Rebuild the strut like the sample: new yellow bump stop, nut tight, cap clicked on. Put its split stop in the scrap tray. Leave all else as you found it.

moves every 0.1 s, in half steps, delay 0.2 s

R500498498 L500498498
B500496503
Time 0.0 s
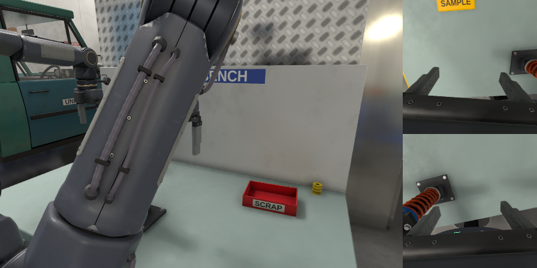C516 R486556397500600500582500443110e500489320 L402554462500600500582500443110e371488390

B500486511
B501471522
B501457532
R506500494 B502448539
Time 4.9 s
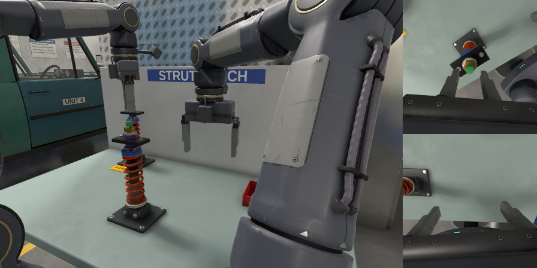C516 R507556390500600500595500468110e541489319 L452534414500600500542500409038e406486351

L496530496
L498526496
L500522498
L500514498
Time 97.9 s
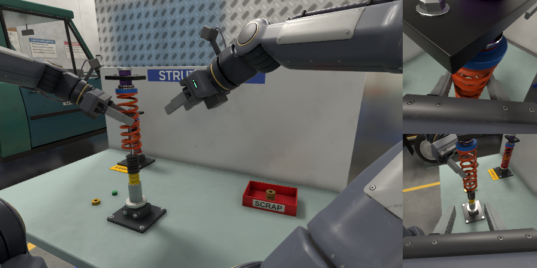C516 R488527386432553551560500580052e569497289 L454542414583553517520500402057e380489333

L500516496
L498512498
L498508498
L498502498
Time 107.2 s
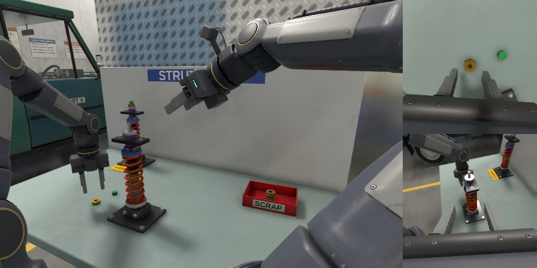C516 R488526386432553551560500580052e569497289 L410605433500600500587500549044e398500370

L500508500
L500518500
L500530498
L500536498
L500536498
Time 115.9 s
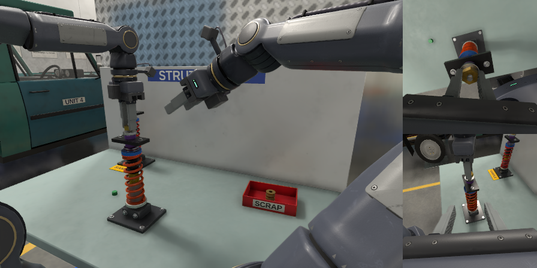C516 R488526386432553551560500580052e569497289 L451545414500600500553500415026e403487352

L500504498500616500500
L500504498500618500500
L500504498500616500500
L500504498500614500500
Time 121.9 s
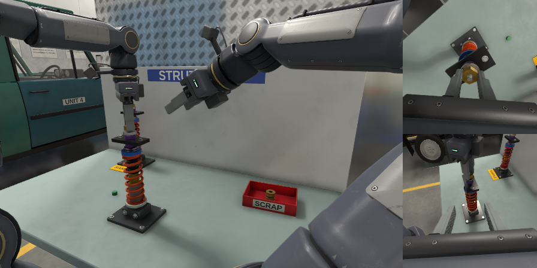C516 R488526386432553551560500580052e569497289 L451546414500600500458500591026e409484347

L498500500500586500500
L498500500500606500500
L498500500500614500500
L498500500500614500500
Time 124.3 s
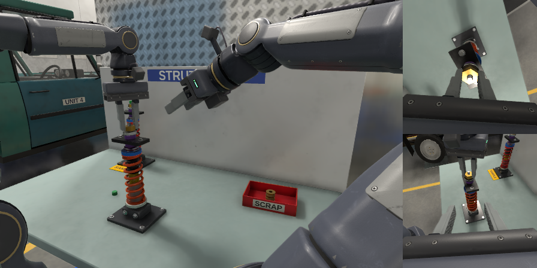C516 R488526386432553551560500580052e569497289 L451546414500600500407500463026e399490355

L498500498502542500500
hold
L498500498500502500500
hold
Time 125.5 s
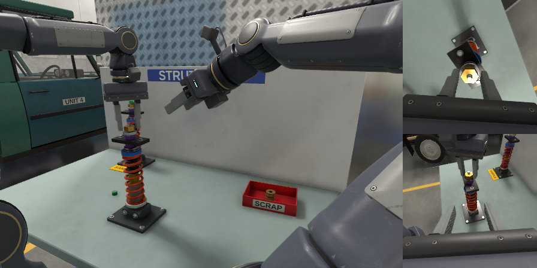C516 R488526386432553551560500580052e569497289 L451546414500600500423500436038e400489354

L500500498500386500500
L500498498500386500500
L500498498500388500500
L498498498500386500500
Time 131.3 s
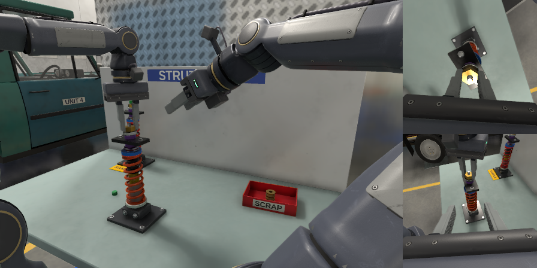C516 R488526386432553551560500580052e569497289 L451546414500600500407500464026e399490355

hold
hold
L498500498
hold
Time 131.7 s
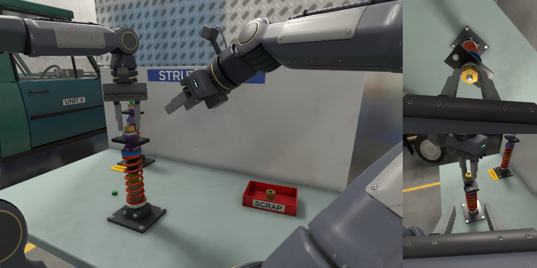C516 R488526386432553551560500580052e569497289 L451546414500600500402500482038e398490356

L500498496500494500500
L500498498500464500500
L500498498500430500500
L500498498502406500500
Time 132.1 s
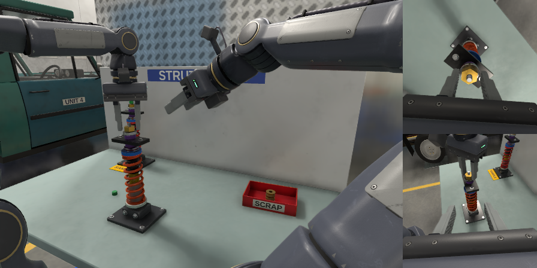C516 R488526386432553551560500580052e569497289 L451546414500600500404500472038e398490356

L500498498502392500500
L500498498500386500500
L500500498500386500500
L498500498500386500500
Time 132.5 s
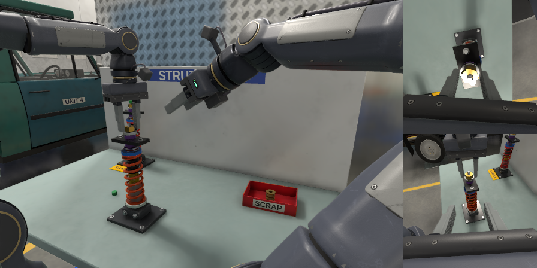C516 R488526386432553551560500580052e569497289 L451546414500600500440500420038e400489354

L500498498500384500500
L500498498500384500500
L500498498500384500500
L498498498500388500500
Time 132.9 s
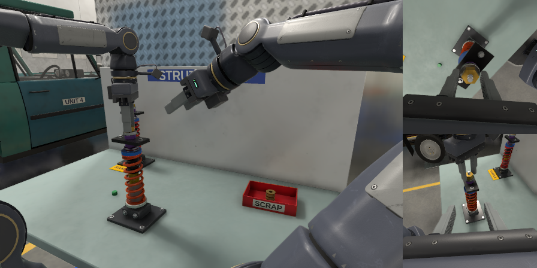C516 R488526386432553551560500580052e569497289 L451546414500600500531500405038e402487352

L498498498502386500500
L500500498502388500500
L500500498500386500500
L500498498500388498500
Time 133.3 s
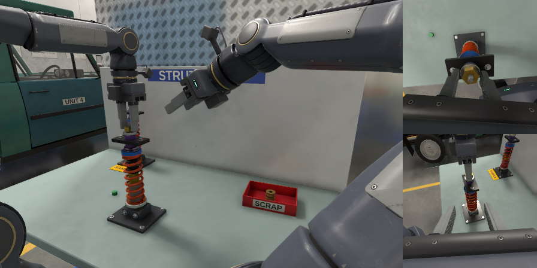C516 R488526386432553551560500580052e569497289 L451546414500600500591501458038e404486351

L500498498500386498500
L498498498500384500500
L498500498500386500500
L500500498500388500500
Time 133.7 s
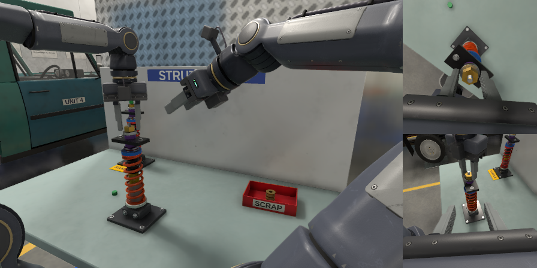C516 R488526386432553551560500580052e569497289 L451546414500600500592500539038e406485349

L500498498500388500500
L500498498500388500500e504500500
L500498498500386500500
L498498498500386500500
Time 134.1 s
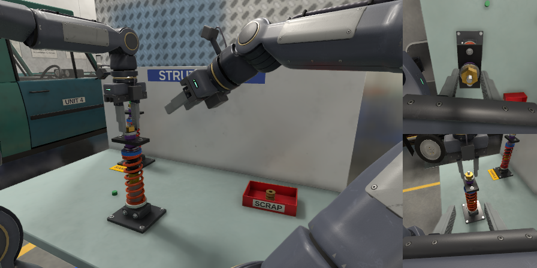C516 R488526386432553551560500580052e569497289 L451546414500600500533500594038e407485349

L498498498500386500500
L498498498502398500500
L500500498502414500500
L500500498500448500500
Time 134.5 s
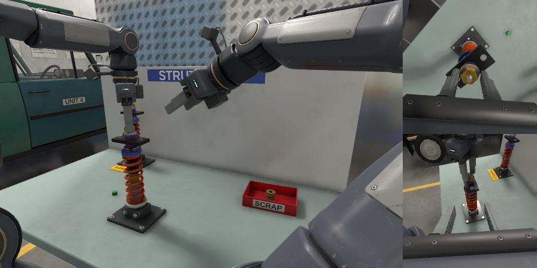C516 R488526386432553551560500580052e569497289 L451546414500600500455500589038e409484348

L500500498500480500500
hold
L498498498500500500462
hold
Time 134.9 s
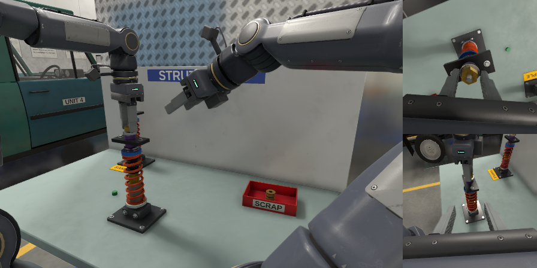C516 R488526386432553551560500580052e569497289 L451546414500600500435500576038e409484347

hold
hold
hold
L498498500
hold
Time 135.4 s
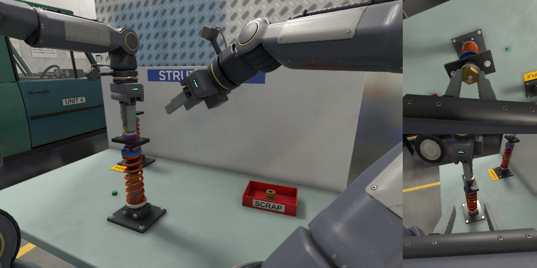C516 R488526386432553551560500580052e569497289 L451546414500600500435500576026e409484347

hold
L498498500502534500500
L498498500502572500500
L498498500500596500500
L498498500500608500500
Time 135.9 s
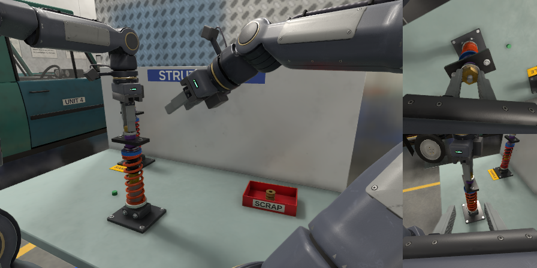C516 R488526386432553551560500580052e569497289 L451546414500600500448500586026e409484347

L498498500500610500500
L498498500500612500500
L498498500500614500500
L498498500500612500500
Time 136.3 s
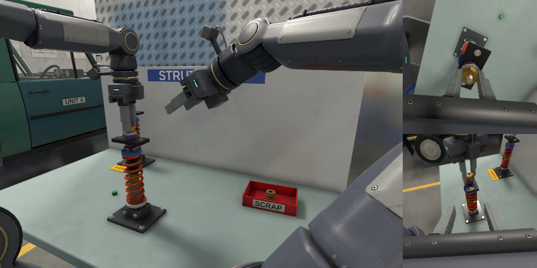C516 R488526386432553551560500580052e569497289 L451546414500600500534500594026e407485349

L498498500500612500500
L498498500500612500500
L498498500500614500500
L498498500500614500500
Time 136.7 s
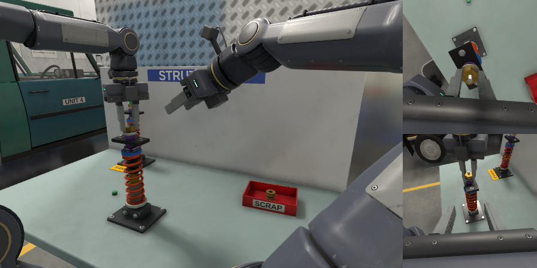C516 R488526386432553551560500580052e569497289 L451547414500600500592500538026e406485350

L498498500500614500500
L498498500500616500500
L498498500500614500500
L498498500500614500500e488508512
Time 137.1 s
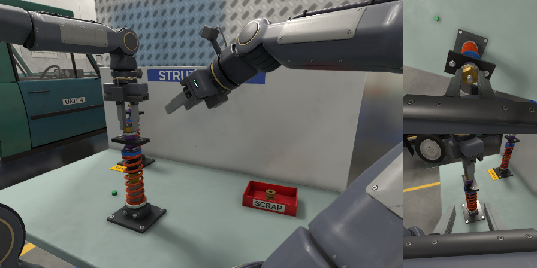C516 R488526386432553551560500580052e569497289 L451547414500600500590500457026e404486351

L498498500500614500500
L498498500500612500500
L498498500500612500500
L498498500500614500500
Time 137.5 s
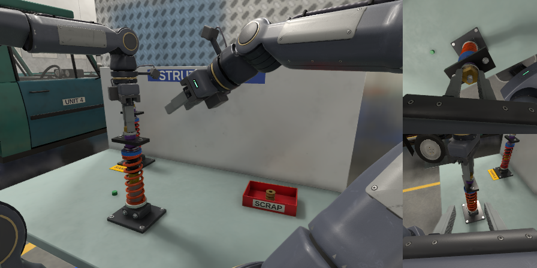C516 R488526386432553551560500580052e569497289 L451547414500600500529500404026e402487352

L498498500500614500500
L498498500500614500500
L498498500500616500500
L498498500500614500500
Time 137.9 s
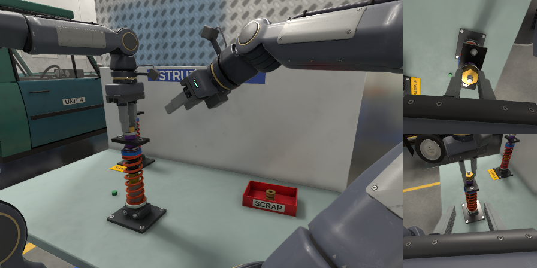C516 R488526386432553551560500580052e569497289 L451547414500600500449500414026e400488354

L498498500500600500500
L498498500502584500512
L498498500502550500500
hold
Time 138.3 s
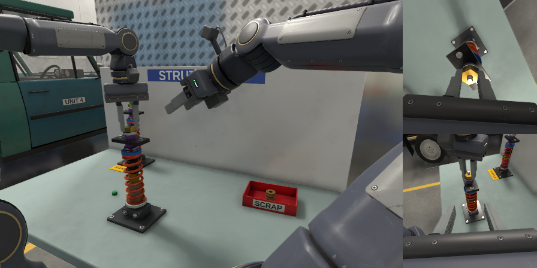C516 R488526386432553551560500580052e569497289 L451547414500600500404500471026e399490355

hold
L500498498500494500500
L500498498500464500500
L500498498500430500500
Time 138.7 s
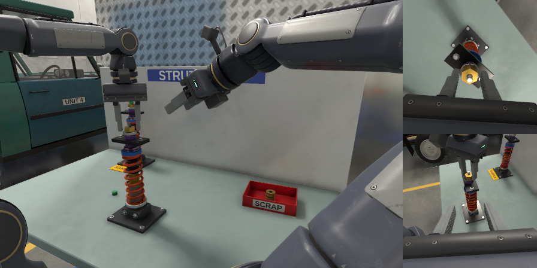C516 R488526386432553551560500580052e569497289 L451547414500600500403500477038e399490355

L498498498500404500500
L500500498500392500500
L500500498500388500500
L500498498500386500500
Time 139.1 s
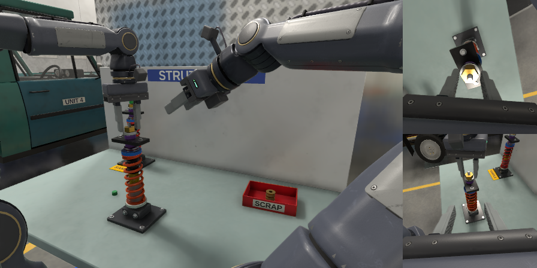C516 R488526386432553551560500580052e569497289 L451547414500600500435500424038e400489354

L498498498500388500500
L500498498500386500500
L500498498500386500500
L500498498500386500500
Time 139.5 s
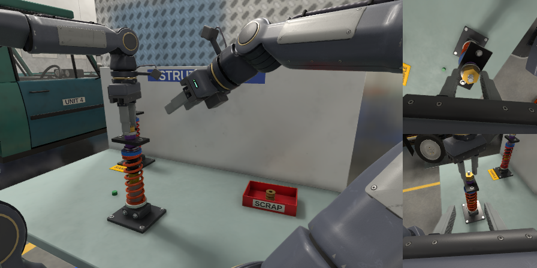C516 R488526386432553551560500580052e569497289 L451547414500600500513500401038e402487352

L498498498500386500500e502498498
L498498498500388500500
L498500498500386500500
L500500498500388500500
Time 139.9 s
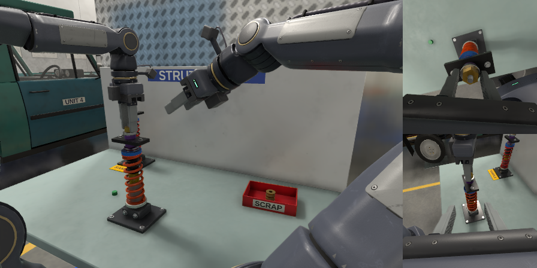C516 R488526386432553551560500580052e569497289 L451546414500600500576500435038e403487352

L500498498500384500500
L500498498502384500500
L500498498502386500500
L498498498500386500500
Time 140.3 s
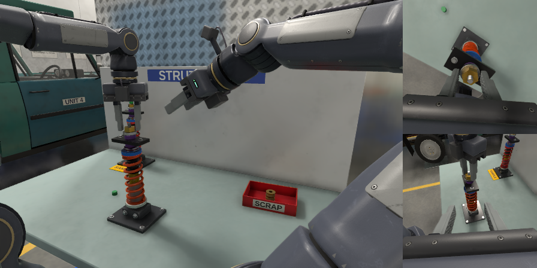C516 R488526386432553551560500580052e569497289 L451547414500600500598500522038e405486350

L498500498500386498500
L500500498500388500500
L500498496500386500500
L500498498500386500500
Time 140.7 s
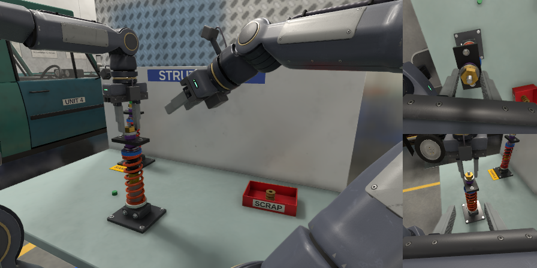C516 R488526386432553551560500580052e569497289 L451547414500600500549500587038e407485349

L498498498500388500500
L498500498500388500500
L500500498502396500500
L500498498502412500500
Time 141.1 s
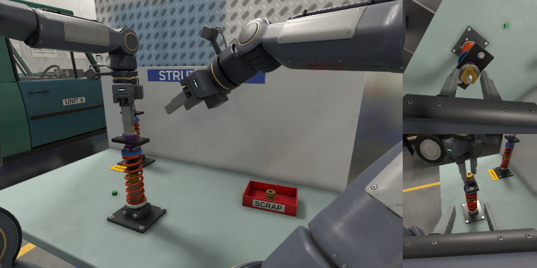C516 R488526386432553551560500580052e569497289 L451547414500600500479500598038e408484348

L500498498500448500500
hold
hold
L498498498500500500462
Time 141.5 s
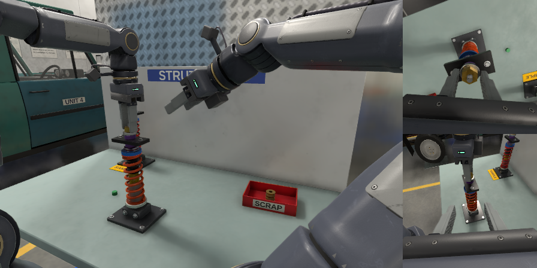C516 R488526386432553551560500580052e569497289 L451547414500600500433500574038e410484347

hold
hold
hold
hold
hold
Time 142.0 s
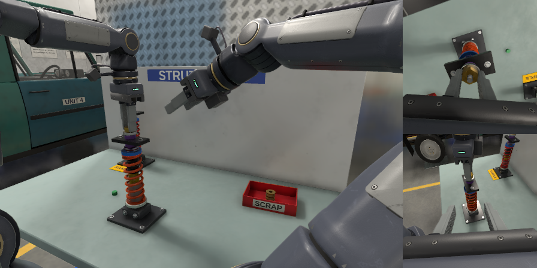C516 R488526386432553551560500580052e569497289 L451547414500600500433500574026e410484347

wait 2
L498500500502526500500
L498500500502554500500
L498500500502582500500
L498500500502600500500
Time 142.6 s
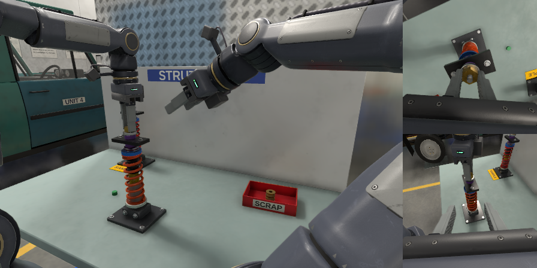C516 R488526386432553551560500580052e569497289 L451547414500600500448500585026e410484347

L498500500502610500500
L498500500500612500500
L498500500500612500500
L498500500500612500500e486506508
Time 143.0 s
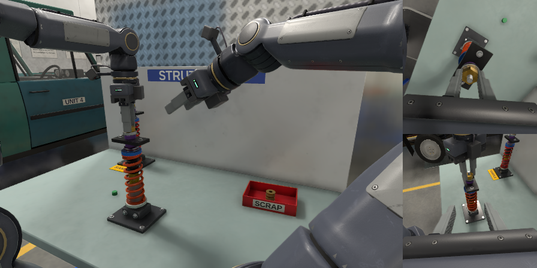C516 R488526386432553551560500580052e569497289 L451547414500600500522500598026e408484348

L498500500500612500500
L498500500500614500500
L498500500500612500500
L498500500500614500500
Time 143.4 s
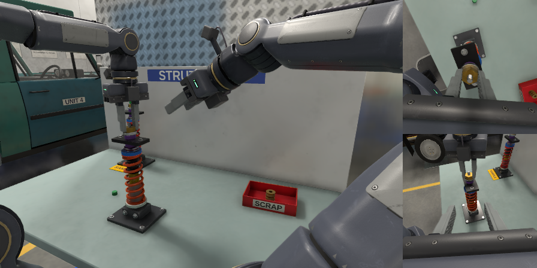C516 R488526386432553551560500580052e569497289 L451547414500600500586500550026e406485350

L498500500500614500500
L498500500500614500500
L498500500500612500500
L498500500500612500500
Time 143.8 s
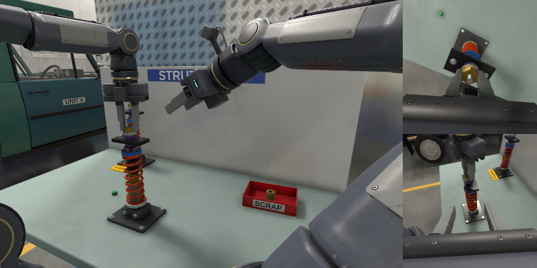C516 R488526386432553551560500580052e569497289 L451547414500600500598500480026e405486350

L498500500500614500500
L498500500500614500500
L498500500500614500500
L498500500500614500500
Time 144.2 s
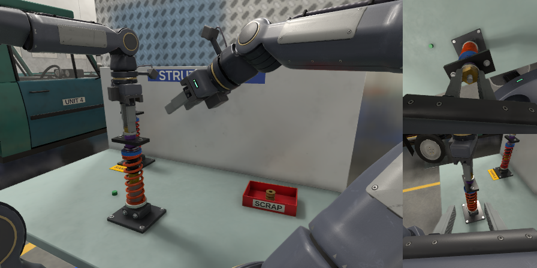C516 R488526386432553551560500580052e569497289 L451547414500600500544500410026e403487352

L498500500500612500500
L498500500500612500500
L498500500500612500500
L498500500500610500500e488510514
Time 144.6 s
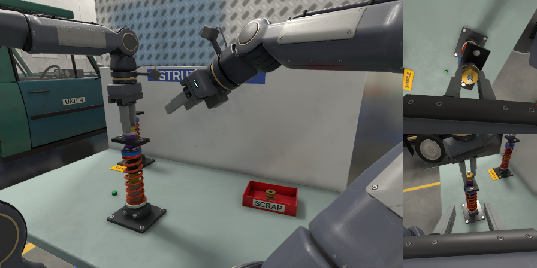C516 R488526386432553551560500580052e569497289 L451547414500600500463500407026e401488353

L498500500500594500500
L498500500500572500500
L498500500500558500500
L498500500502550500500
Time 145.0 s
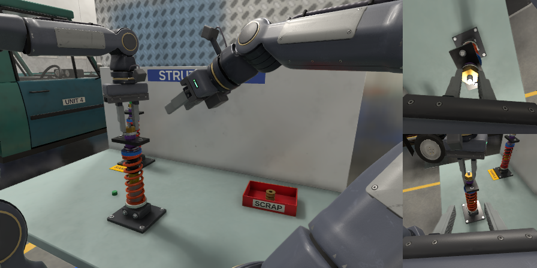C516 R488526386432553551560500580052e569497289 L451547414500600500413500450026e399489355

L498500500502542500500
L498500500502538500500
L498500500500536500500
L498500500500534500500
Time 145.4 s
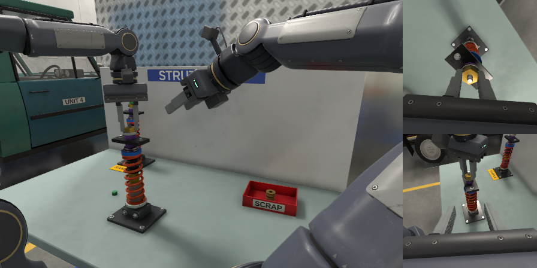C516 R488526386432553551560500580052e569497289 L451547414500600500403500477026e398490355

L498500500502534500500
L498500500502530500500
L498500498502522500500
hold
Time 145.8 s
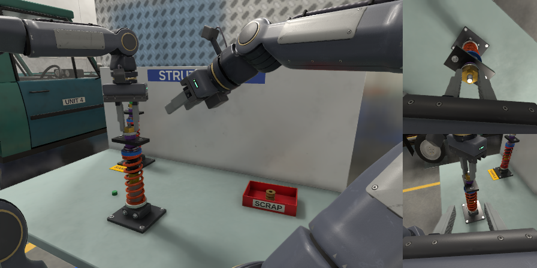C516 R488526386432553551560500580052e569497289 L451547414500600500400500496028e398490356

hold
L498500496500506502510
hold
hold
hold
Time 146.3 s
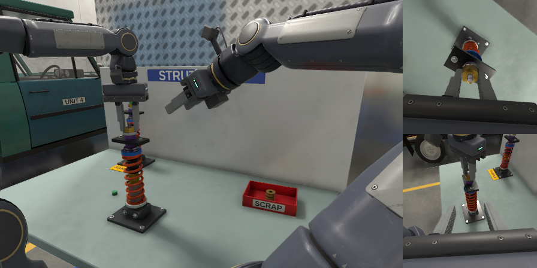C516 R488526386432553551560500580052e569497289 L451547414500600500400500499028e398490356

L500496498500502500500
L500486498
L500472498
L498452498
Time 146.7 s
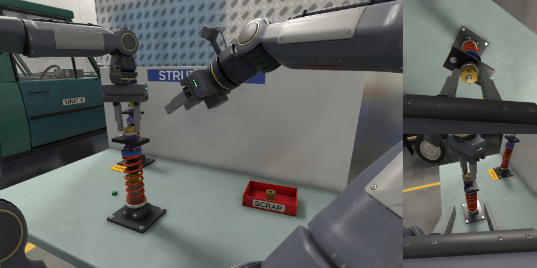C516 R488526386432553551560500580052e569497289 L450547414500600500400500501038e398490356

L496440502500498500500
L482454518500494500500
L468476536500488500500
L447496557500480500500
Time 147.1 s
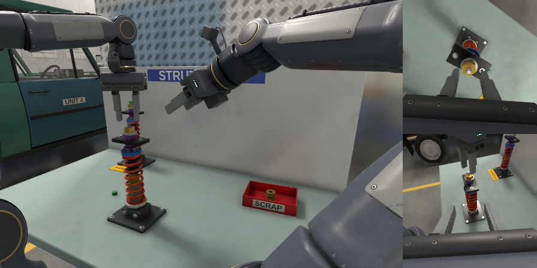C516 R488526386432553551560500580052e569497289 L450537415500600500400500500038e399490356

L435506569500474500500
L427518577500470500500
L431530575500468500500
L433546573500464500500
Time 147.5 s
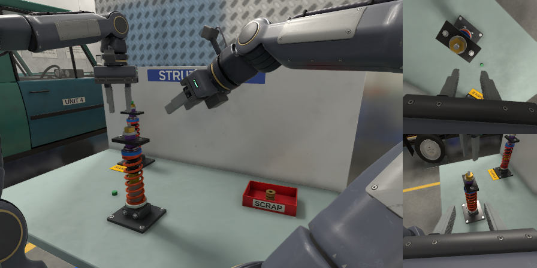C516 R488526386432553551560500580052e569497289 L439536428500600500401500485038e399494363

L441560565502464500500
L451576551502462502500
L462590540500462502500
L476600526500466500500
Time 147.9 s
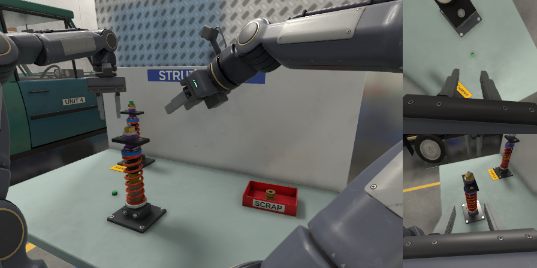C516 R488526386432553551560500580052e569497289 L425547443501600500408501460038e398500371

L484606514502468500500
L494606504502470500500e484522514
L500608500500470500500e486526518
L500606500500472500500
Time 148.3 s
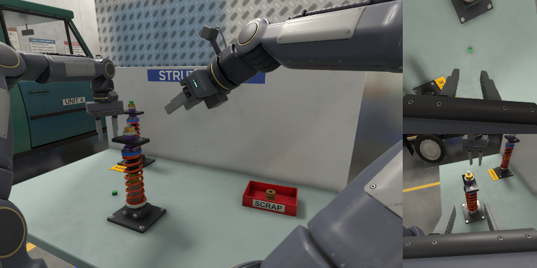C516 R488526386432553551560500580052e569497289 L420569448500600500422500438038e395505374

L500604498502474500500
L500598498502474500500
L500586498500476500500
L500562498500484500500
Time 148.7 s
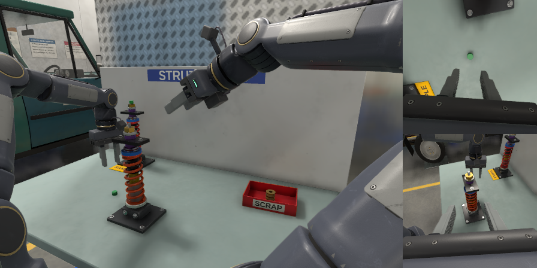C516 R488526386432553551560500580052e569497289 L420593448500600500436500423038e394511379

L500538498500490500500
L500516498
hold
hold
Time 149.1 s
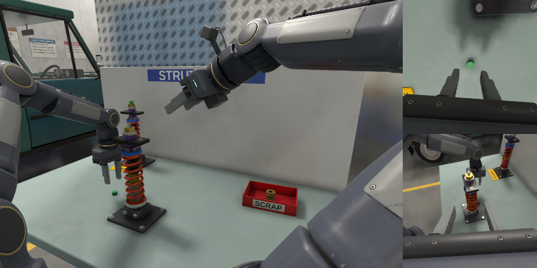C516 R488526386432553551560500580052e569497289 L420605448500600500445500416038e394514382

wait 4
L502498498
hold
hold
hold
L500506498
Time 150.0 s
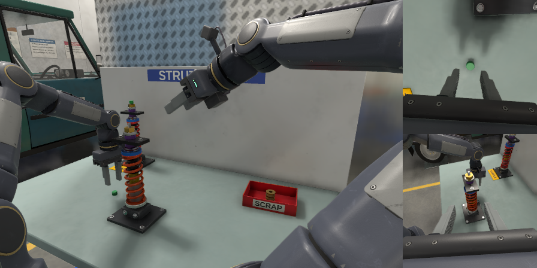C516 R488526386432553551560500580052e569497289 L421605448500600500445500416038e394514382

L500516498
L500530498
L500538498
L500534498
L500530498
